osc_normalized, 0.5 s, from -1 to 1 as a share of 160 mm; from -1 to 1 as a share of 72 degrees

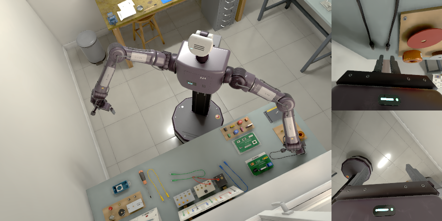R 403 -590 212, 0 0 -100, 0 -100 0, 110. L 180 798 43, -36 61 -71, -87 -50 1, 19. Base. Camera 831 162 1729, -34 -21 -92, -33 94 -9

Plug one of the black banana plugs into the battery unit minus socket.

[0.001, 0.000, 0.000, 0.000, 0.000, 0.000, -1.00, -0.006, 0.013, -0.154, 0.000, 0.000, 0.000, 0.66, 0.000, 0.000, 0.000]
